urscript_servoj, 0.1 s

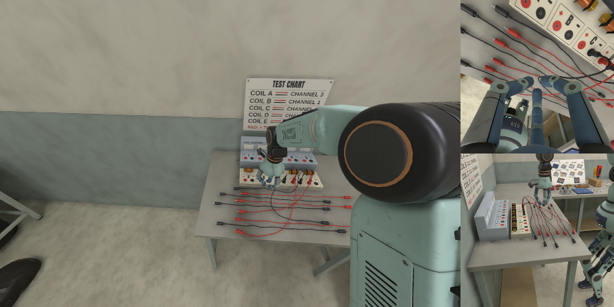R joints -9 22 98 -2 51 100, 489 75 150, 2 -1 -100, 1 -100 1, 14, tips 0 -15 146, 13 7 147, -13 7 146. Torso joints 282. Base. Camera 56 215 691, 75 5 -66, 6 -100 0
servoj([-0.1574, 0.3905, 1.7180, -0.0421, 0.8896, 1.7402])
rq_move(229)
set_thumb([0.000, -0.015, 0.146])
set_index([0.013, 0.007, 0.147])
set_middle([-0.013, 0.007, 0.146])
set_torso([0.282])
set_base([0.000, 0.000, 0.0000])

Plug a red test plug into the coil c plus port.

servoj([-0.0717, 0.3310, 1.9011, 0.3837, 0.7749, 1.4126])
set_index([0.014, 0.007, 0.147])
